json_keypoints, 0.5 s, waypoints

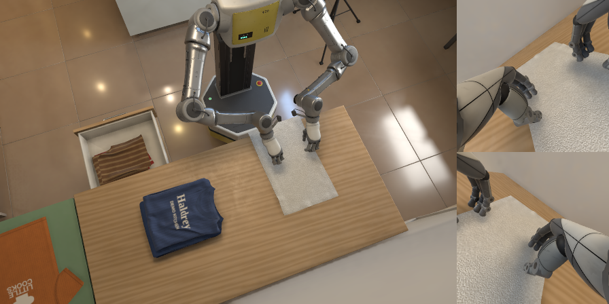R 650 -58 857, 9 9 -99, 99 9 9, 38, tips 14 24 134, 25 78 136, 7 78 135, -11 79 131. L 645 110 855, 8 -9 -99, -99 8 -9, 38, tips 14 -24 134, 25 -78 135, 7 -78 136, -12 -79 131. Base. Camera 1081 -469 2459, -31 11 -94, 33 94 0
{"right": {"points": [639.3, -68.6, 976.5, 621.1, -60.0, 854.7, 678.4, -55.1, 860.2], "thumb": [14.2, 23.7, 134.0], "index": [25.3, 77.5, 135.5], "middle": [6.8, 77.7, 135.0], "ring": [-11.2, 78.6, 131.3]}, "left": {"points": [635.5, 120.8, 974.3, 615.9, 112.6, 852.6, 673.8, 107.9, 857.6], "thumb": [14.2, -23.8, 133.8], "index": [24.7, -78.2, 135.3], "middle": [6.6, -78.4, 135.7], "ring": [-11.6, -78.9, 131.4]}, "base": [0.0, 0.0, 0.000]}

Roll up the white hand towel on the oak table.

{"right": {"points": [469.7, -66.4, 978.7, 459.4, -57.9, 856.0, 516.3, -52.7, 865.2], "thumb": [14.1, 22.1, 134.0], "index": [25.3, 79.0, 135.5], "middle": [6.8, 79.3, 135.0], "ring": [-11.1, 80.2, 131.3]}, "left": {"points": [468.3, 116.7, 978.3, 457.3, 108.6, 855.6, 514.8, 103.7, 864.7], "thumb": [13.6, -21.7, 133.8], "index": [24.7, -79.7, 135.3], "middle": [6.6, -80.0, 135.2], "ring": [-11.6, -80.4, 131.4]}, "base": [0.1, -0.1, 0.000]}
